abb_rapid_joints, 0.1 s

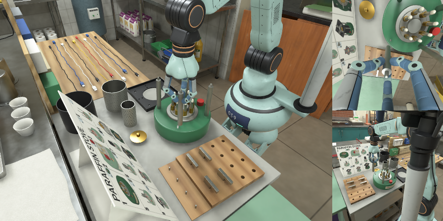R joints -7 7 92 -1 71 -152, 447 53 226, 0 1 -100, -94 35 0, 12, tips 0 -15 146, 12 7 146, -12 7 146. Torso joints 216. Base. Camera 789 478 627, -43 -64 -64, -83 56 0
MoveAbsJ [-6.8,7.4,91.9,-0.8,70.8,-152.4], vmax, fine, tool0;
g_MoveTo 12.2;
Set_thumb [0.0,-15.0,146.1];
Set_index [11.6,6.9,145.6];
Set_middle [-11.9,6.8,145.6];
Set_torso [215.6];
Set_base [0.0,0.0,0.0];

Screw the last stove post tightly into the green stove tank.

MoveAbsJ [-4.4,6.4,95.3,-0.9,68.7,-163.7], vmax, fine, tool0;
g_MoveTo 0.3;
Set_thumb [0.0,-1.2,139.2];
Set_index [-5.4,-2.6,134.9];
Set_middle [3.7,-2.9,135.7];
Set_base [0.1,0.1,0.0];
